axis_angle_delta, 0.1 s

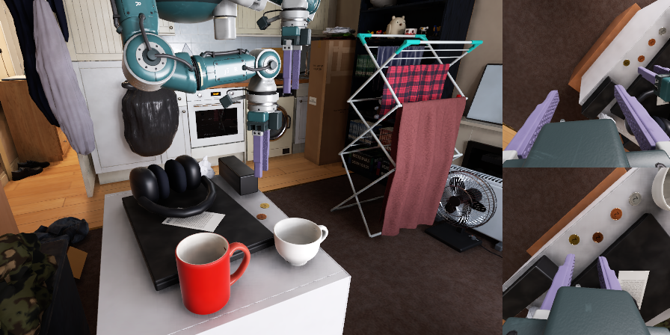R 220 -83 961, -1 -1 -100, 0 -100 1, 32. L 241 89 1128, 0 0 -100, 0 -100 0, 80. Camera 425 -673 1214, -34 86 -37, 93 36 -1

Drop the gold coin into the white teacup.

right position: -0.1 2.1 -4.5; rotation: 0.76 -0.64 -0.11 0.5
left position: 0.0 2.5 0.0; rotation: 0.95 0.32 0.00 0.2
